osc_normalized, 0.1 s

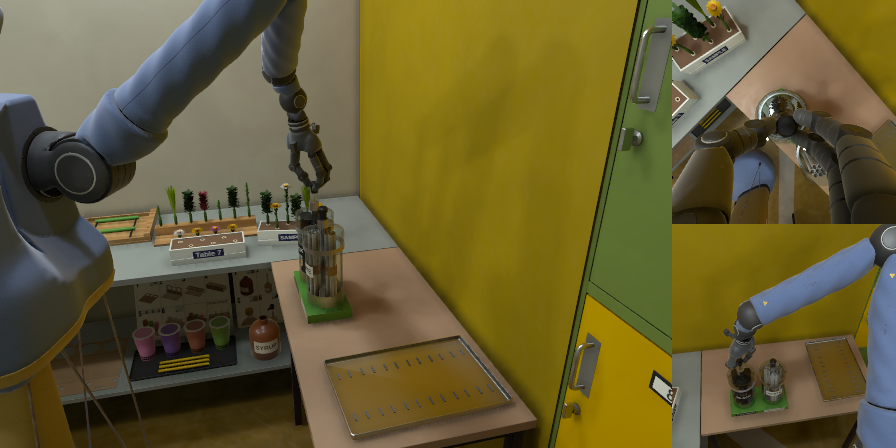R 556 -621 1126, 20 -14 -97, -48 -88 3, 18, tips 0 -20 176, 15 21 177, -15 20 178. Base. Camera -865 -853 1603, 91 10 -39, 11 -99 -2

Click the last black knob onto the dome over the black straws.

[0.001, 0.003, -0.014, 0.000, 0.000, 0.000, 0.96, 0.000, 0.000, 0.000, 0.000, 0.000, 0.000, 0.000, 0.000, 0.000, 0.000, 0.000, 0.000]
